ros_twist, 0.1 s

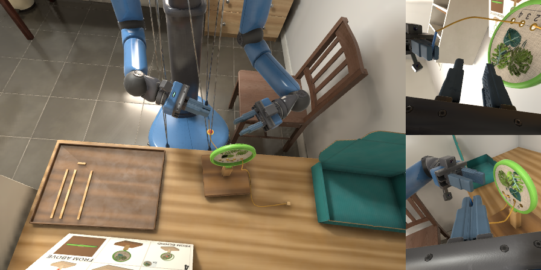R 415 -16 271, 44 87 -20, 88 -47 -11, 3. L 470 89 245, 27 -96 -6, 95 27 -17, 30. Base. Camera 786 -133 857, -44 14 -89, 19 98 6

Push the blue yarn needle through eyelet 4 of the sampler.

right_twist: {linear: {x: 0.000, y: 0.000, z: 0.000}, angular: {x: 0.00, y: 0.00, z: 0.00}}
right_gripper: {position: 0.000}
left_twist: {linear: {x: -0.156, y: -0.137, z: -0.071}, angular: {x: -0.27, y: -1.03, z: 0.56}}
left_gripper: {position: 0.030}
cmd_vel: {linear: {x: 0.000, y: 0.000}, angular: {z: 0.00}}
